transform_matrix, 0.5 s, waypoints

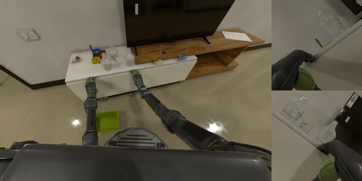R 654 47 354, 72 31 -63, 57 26 78, 96, tips 15 -12 123, 21 107 124, 4 107 124, -12 106 121, -28 104 102. L 563 362 359, 75 23 -62, -60 -17 -78, 96, tips 15 12 123, 21 -102 125, 4 -104 125, -13 -113 119, -28 -104 102. Base. Camera 85 1 973, 57 2 -82, 4 -100 0
right matrix: -0.401 0.570 0.717 0.654 0.916 0.256 0.308 0.047 -0.008 0.781 -0.625 0.354; gripper: 0.096; thumb: 0.015 -0.012 0.123; index: 0.021 0.107 0.124; middle: 0.004 0.107 0.124; ring: -0.012 0.106 0.121; little: -0.028 0.104 0.102
left matrix: 0.284 -0.596 0.751 0.563 -0.959 -0.169 0.228 0.362 -0.009 -0.785 -0.620 0.359; gripper: 0.096; thumb: 0.015 0.012 0.123; index: 0.021 -0.102 0.125; middle: 0.004 -0.104 0.125; ring: -0.013 -0.113 0.119; little: -0.028 -0.104 0.102
base: 0.000 0.000 0.000

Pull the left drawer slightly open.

right matrix: -0.411 0.605 0.681 0.648 0.912 0.274 0.306 0.044 -0.001 0.747 -0.665 0.317; gripper: 0.095; index: 0.022 0.103 0.126; middle: 0.004 0.107 0.127; ring: -0.014 0.108 0.122
left matrix: 0.275 -0.636 0.721 0.561 -0.961 -0.183 0.206 0.361 0.001 -0.750 -0.662 0.320; index: 0.021 -0.107 0.124; middle: 0.004 -0.112 0.125; ring: -0.013 -0.103 0.122
base: 0.001 0.000 0.000
